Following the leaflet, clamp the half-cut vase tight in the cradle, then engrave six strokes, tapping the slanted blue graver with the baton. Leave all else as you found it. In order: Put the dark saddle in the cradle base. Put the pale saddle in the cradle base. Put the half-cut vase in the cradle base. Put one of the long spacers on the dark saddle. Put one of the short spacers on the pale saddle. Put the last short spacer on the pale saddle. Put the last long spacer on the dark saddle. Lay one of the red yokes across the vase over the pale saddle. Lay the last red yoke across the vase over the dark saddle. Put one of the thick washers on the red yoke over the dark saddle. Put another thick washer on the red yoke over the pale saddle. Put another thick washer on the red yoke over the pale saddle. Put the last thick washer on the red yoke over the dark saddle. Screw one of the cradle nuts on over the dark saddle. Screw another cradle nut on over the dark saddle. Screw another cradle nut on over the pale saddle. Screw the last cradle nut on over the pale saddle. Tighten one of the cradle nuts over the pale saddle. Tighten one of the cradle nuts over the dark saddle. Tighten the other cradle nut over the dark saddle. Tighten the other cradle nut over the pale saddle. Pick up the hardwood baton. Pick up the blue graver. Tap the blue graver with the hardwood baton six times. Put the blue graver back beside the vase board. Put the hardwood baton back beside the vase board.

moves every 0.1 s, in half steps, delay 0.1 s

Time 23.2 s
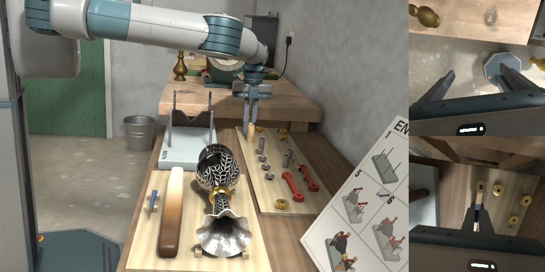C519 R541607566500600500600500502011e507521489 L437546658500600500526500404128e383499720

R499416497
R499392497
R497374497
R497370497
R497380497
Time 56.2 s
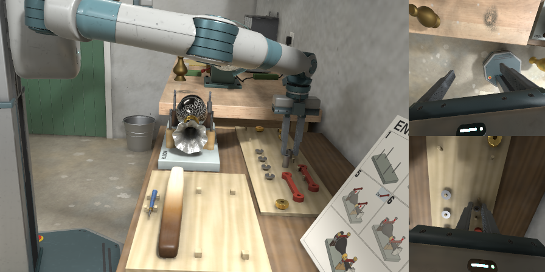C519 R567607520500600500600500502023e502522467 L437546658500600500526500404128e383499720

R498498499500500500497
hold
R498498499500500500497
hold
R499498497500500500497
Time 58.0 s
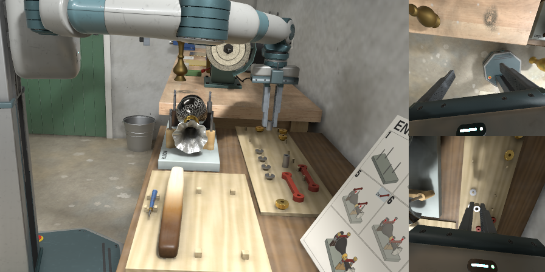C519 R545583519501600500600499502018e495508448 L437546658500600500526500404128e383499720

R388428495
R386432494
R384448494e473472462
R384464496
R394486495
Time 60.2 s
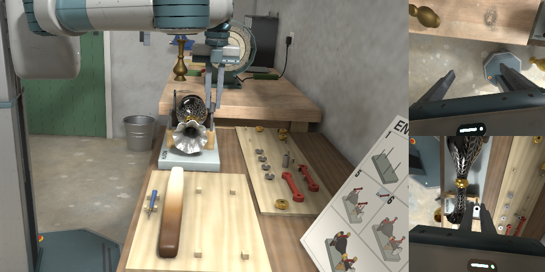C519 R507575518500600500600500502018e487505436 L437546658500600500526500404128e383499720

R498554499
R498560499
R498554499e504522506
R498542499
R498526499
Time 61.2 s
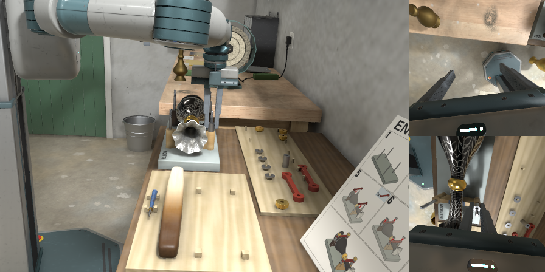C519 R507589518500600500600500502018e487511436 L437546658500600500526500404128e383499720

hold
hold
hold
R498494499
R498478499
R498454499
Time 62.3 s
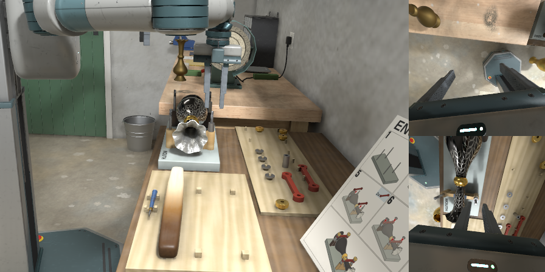C519 R510571515500600500600500502035e485504433 L437546658500600500526500404128e383499720

R578498416e470502463
R586518406e475518469
R586524406e479518474
R586530406
R587532407
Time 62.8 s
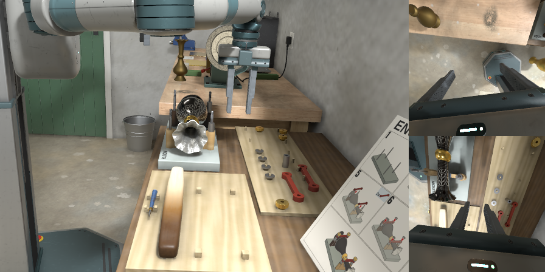C519 R530574494499600501600501502041e479505426 L437546658500600500526500404128e383499720

R587534407
R587534407
R587534407
R587534407
R587534408e517512518
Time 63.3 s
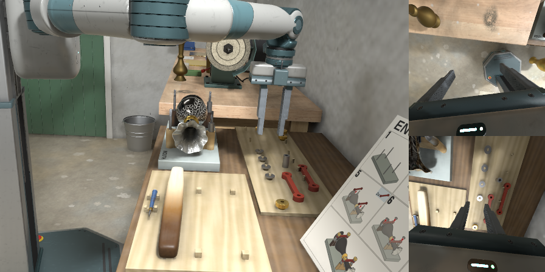C519 R547581476499600501600501502041e478509426 L437546658500600500526500404128e383499720

R587534408e525508527
R587534408
R587532408
R586532412
R582532415
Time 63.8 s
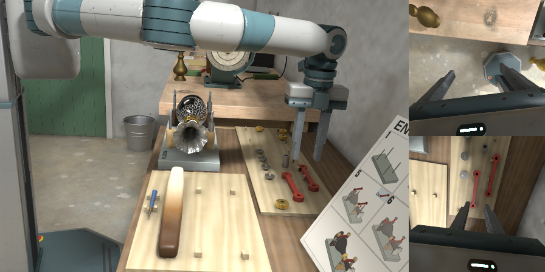C519 R566588457499600501600501502041e484512432 L437546658500600500526500404128e383499720

R570532426
R558530439
R542524457
R528516471
R515508486
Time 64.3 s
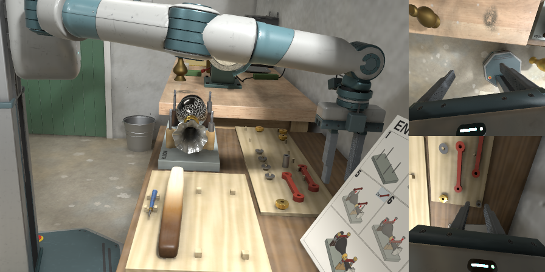C519 R578594444499600501600501502041e493517445 L437546658500600500526500404128e383499720

hold
R500500500
hold
hold
hold
hold
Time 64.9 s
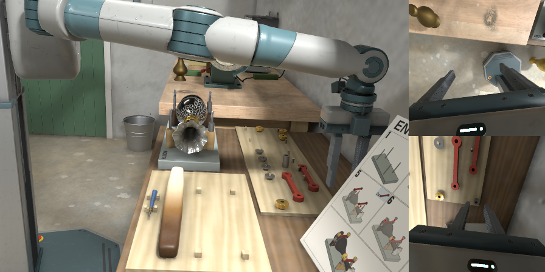C519 R579595443500600500600500502041e494518446 L437546658500600500526500404128e383499720

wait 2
R495514503500500500497
R493532502
R493550502500500500497
R496554501
R497546501500500500497
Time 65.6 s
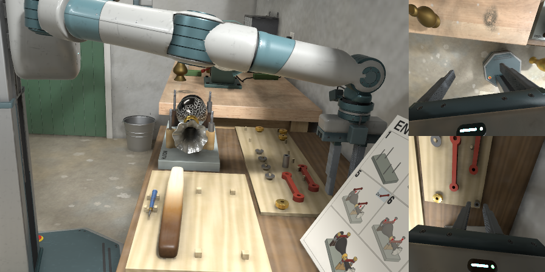C519 R578604443500600500600500502031e494521447 L437546658500600500526500404128e383499720

R497534501
R497518501
R497508501
hold
R496498501500500500497
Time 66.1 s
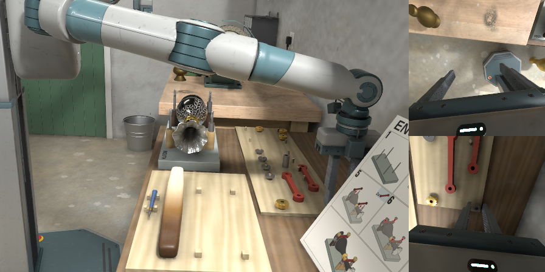C519 R578607443500600500600500502028e495524449 L437546658500600500526500404128e383499720

hold
R496496501498500499497
hold
R497496501501500498497
hold
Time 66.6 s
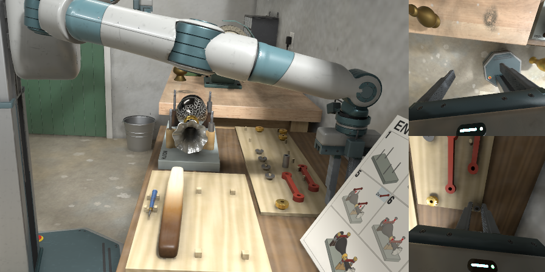C519 R578607443500600500600500502022e494524448 L437546658500600500526500404128e383499720

R497498501500500500497
hold
R497498501500500500497
hold
R496498499500500500497
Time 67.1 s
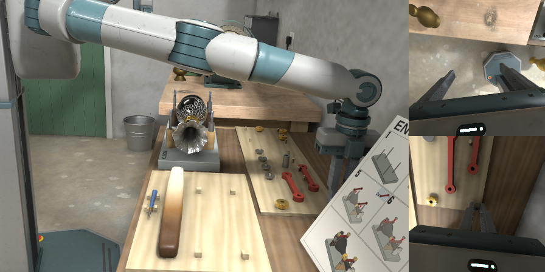C519 R578607443500600500600500502018e494524449 L437546658500600500526500404128e383499720

hold
hold
hold
R496476501
R492454504
R478434516
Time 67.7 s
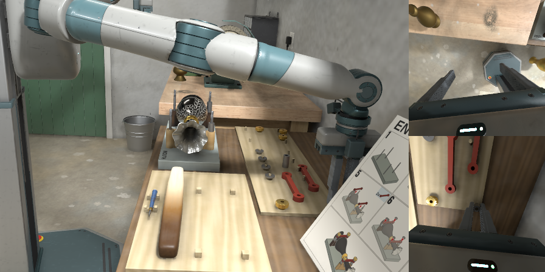C519 R578606443500600500600500502018e494522447 L437546658500600500526500404128e383499720

R457428530
R432428547
R413434560
R402442569
R396444573
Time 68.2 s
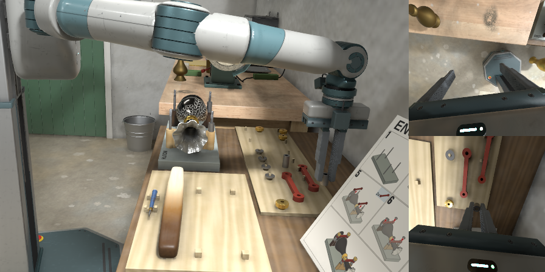C519 R567592452501600499600499502018e483514430 L437546657500600500526500404128e383499720

R395446575e452474448
R395444575e461474460
R396444573
R395446575
R395446575
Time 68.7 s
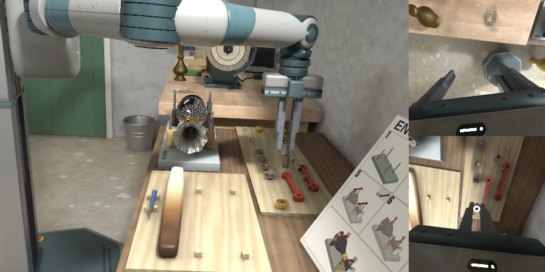C519 R543579469501600499600499502018e473509420 L437546658500600500526500404128e383499720

R395446575
R395448575
R393452575
R393462576e498480499
R390472578e506486506
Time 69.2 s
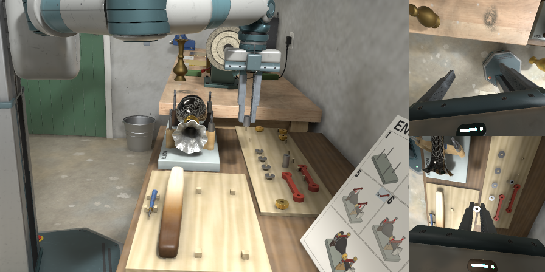C519 R523570483501600499600499502018e469506417 L437546658500600500526500404128e383499720

R390484580e511486510
R389492582
R387498581
R387498581
R390498580
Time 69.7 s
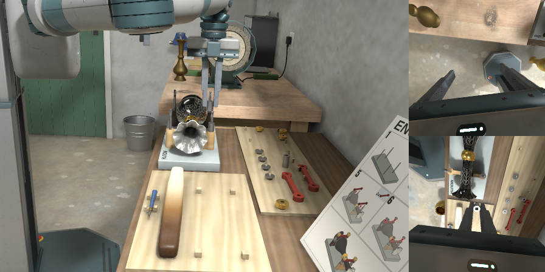C519 R500567500501600499600499502018e473503421 L437546658500600500526500404128e383499720

R392498578
R401502571e551482557
R417508559
R442514542
R465522524
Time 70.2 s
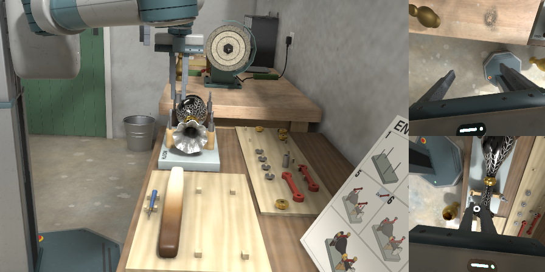C519 R480568515501600499600499502018e483500432 L437546658500600500526500404128e383499720

R484520510
R493512502
R498504499502500501500
hold
R498498499
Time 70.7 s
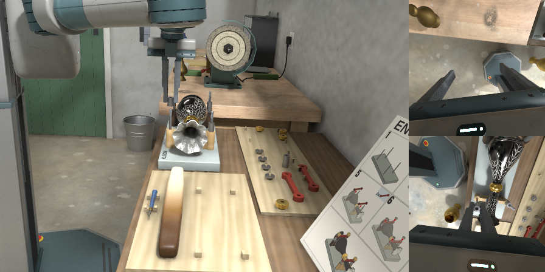C519 R477571517500600500600500502018e484502433 L437546658500600500526500404128e383499720

hold
hold
hold
R499498497
hold
R499500497
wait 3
R498504499
R500508500
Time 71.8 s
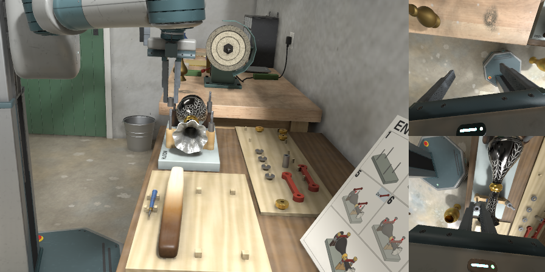C519 R477571517500600500600500502018e484502433 L437546658500600500526500404128e383499720

R500512500
R498512499
R498514499
R498518499
R498532499
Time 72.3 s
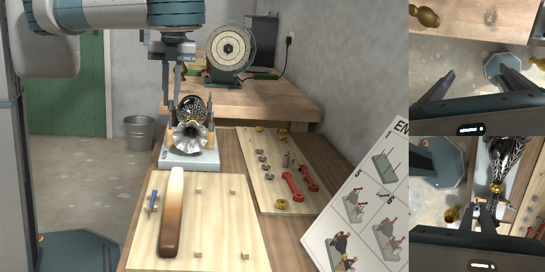C519 R477574517500600500600500502018e484504433 L437546658500600500526500404128e383499720

R498546499
R498556499
R498558499e504528506
R498550499
R498536499
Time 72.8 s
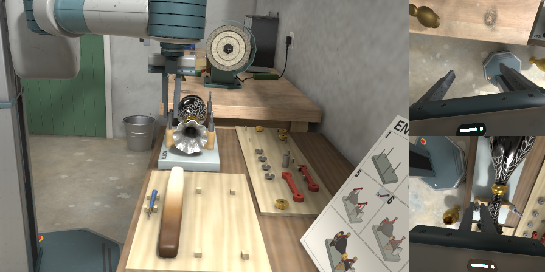C519 R477585517500600500600500502018e485510433 L437546658500600500526500404128e383499720

R498520499
hold
hold
hold
R498498499500500500513
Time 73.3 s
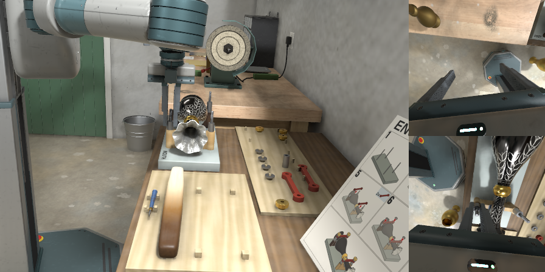C519 R477589517500600500600500502018e485512433 L437546658500600500526500404128e383499720

hold
hold
hold
R498494499
R498476499
R498452499
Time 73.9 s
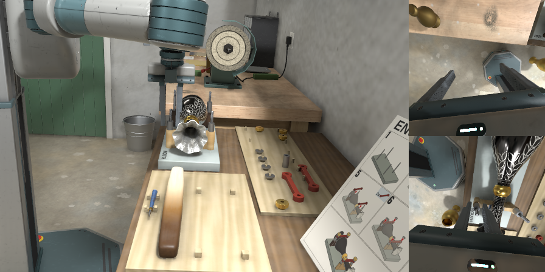C519 R477588517500600500600500502031e485511433 L437546658500600500526500404128e383499720

R498418499
R504394499
R532404492
R568432484500500500510e483466486
R602468479e485488482
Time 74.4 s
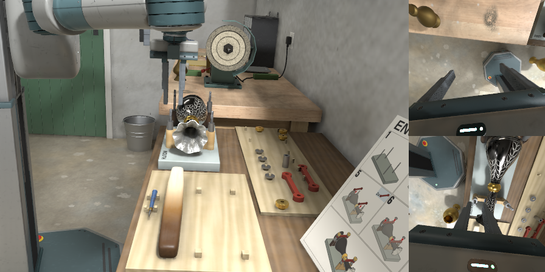C519 R484569516500600500600500502041e483502431 L437546658500600500526500404128e383499720

R622490475e492498493
R631504473
R635508473
R633514472
R633518472
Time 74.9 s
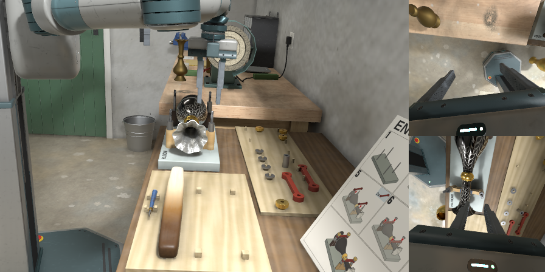C519 R510570511499600501600501502041e483503431 L437546658500600500526500404128e383499720

R631532473
R628544475e524518529
R624556475e530522537
R622560475e529522539
R618562475
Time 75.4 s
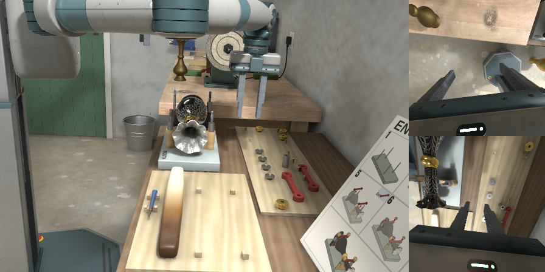C519 R537579506498600501600501502041e488507437 L437546658500600500526500404128e383498720

R613562476
R601554481
R583550483
R563538487
R541526490
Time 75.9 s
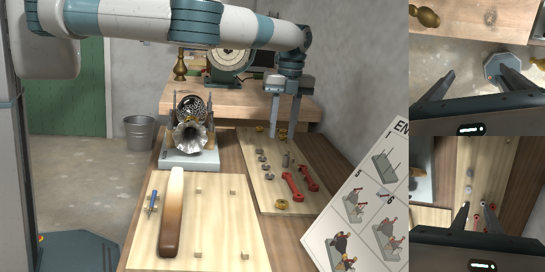C519 R558591502499600501600501502041e494513446 L437546658500600500526500404128e383499720

R523514495
hold
hold
hold
hold
hold
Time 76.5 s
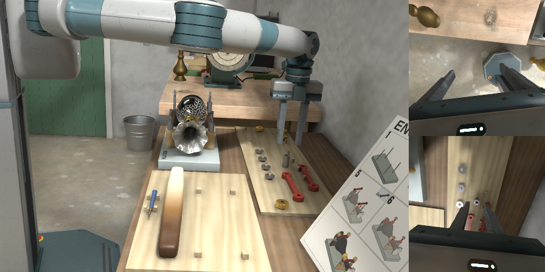C519 R561592501500600500600500502041e495514448 L437546658500600500526500404128e383499720

R498514499500500500497
R497532501
R497550501500500500497
R498554499
R499548497500500500497
R499536497
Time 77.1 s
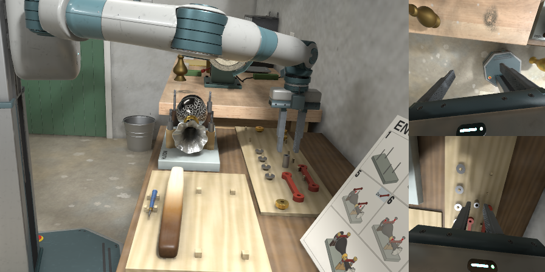C519 R561602501499600500600501502032e495518449 L437546658500600500526500404128e383499720

R498520499
hold
hold
R498498499501500498497
hold
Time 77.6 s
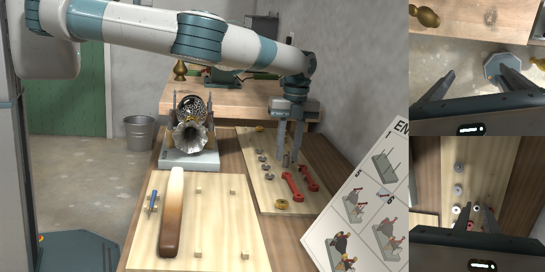C519 R561605501500600500600500502029e495520449 L437546658500600500526500404128e383499720

R498498499500500500497
hold
R498498499500500500497
hold
R498498499500500500497
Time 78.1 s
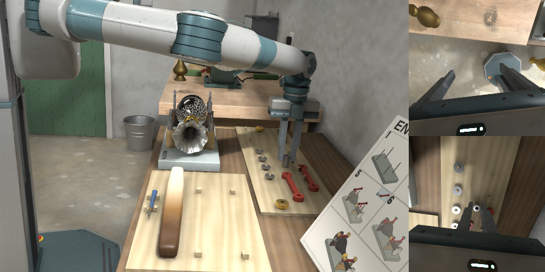C519 R561605501500600500600500502023e495520449 L437546658500600500526500404128e383499720

hold
R498498499500500500497
hold
R498498499500500500497
hold
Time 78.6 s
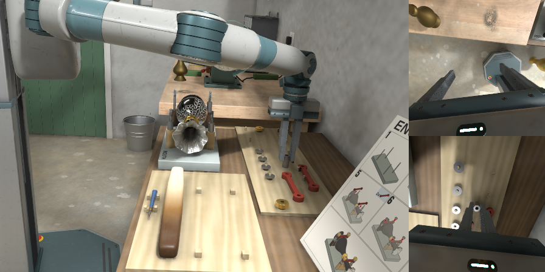C519 R561605501500600500600500502018e495520449 L437546658500600500526500404128e383499720

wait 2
R498478499
R495456503
R479430514
R458418531e494458487
R436416548e496458488
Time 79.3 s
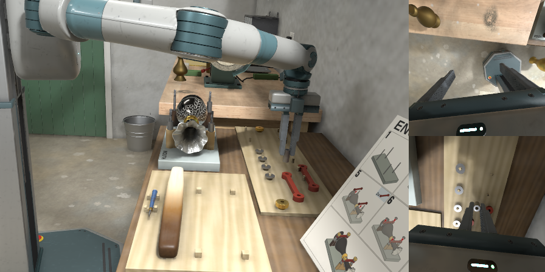C519 R558595503500600500600500502018e494515447 L437546658500600500526500404128e383499720

R423422561e499460497
R413430566
R412432570500500500500
R410432569
R410432569
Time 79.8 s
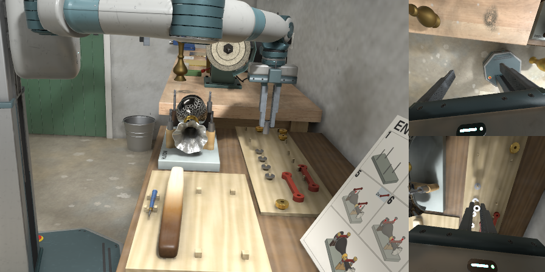C519 R543581516501600500600499502018e494507446 L437546658500600500526500404128e383499720

R408432569
R407434571
R407442573e515464537
R404452576e519466546
R399468576e521474551
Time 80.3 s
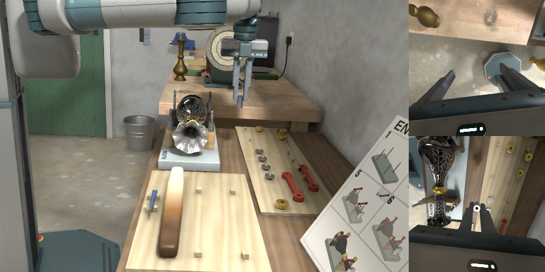C519 R521567533501600500600499502018e496500452 L437546658500600500526500404128e383499720

R396480580e524480561
R395490581e526484568
R395496581
R396498580
R396498580
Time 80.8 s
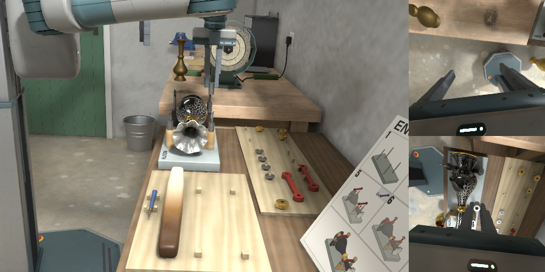C519 R502565549501600500600499502018e501496466 L437546658500600500526500404128e383499720

R399498578
R402500575e519484597
R414500564
R428500552
R448502538
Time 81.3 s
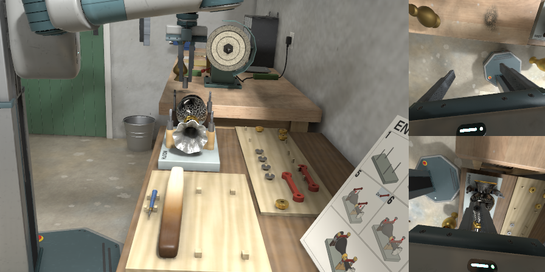C519 R481565565501600500600499502018e505493486 L437546658500600500526500404128e383499720

R467506523
R482506509
hold
R496500499
hold
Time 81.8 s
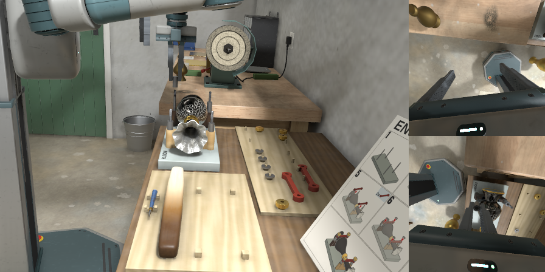C519 R476566570500600500600500502018e506493491 L437546658500600500526500404128e383499720

hold
R499504497
R499510497
R499514496
R499514497
R499516497
